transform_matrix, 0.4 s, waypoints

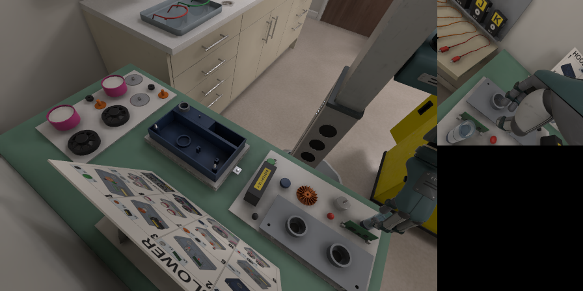R 37 -479 138, 0 0 -100, -8 -100 0, 19, tips 15 30 124, 24 63 126, 6 64 126. Base. Camera -207 -796 563, -27 51 -81, 84 54 6
matrix: 0.997 -0.079 0.001 0.037 -0.079 -0.997 0.005 -0.479 0.001 -0.005 -1.000 0.138; gripper: 0.019; thumb: 0.015 0.030 0.124; index: 0.024 0.063 0.126; middle: 0.006 0.064 0.126
base: 0.000 0.000 0.000

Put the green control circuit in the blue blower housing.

matrix: 0.998 -0.056 -0.012 0.036 -0.055 -0.995 0.086 -0.474 -0.016 -0.085 -0.996 0.075; thumb: 0.015 0.029 0.124; index: 0.024 0.063 0.125
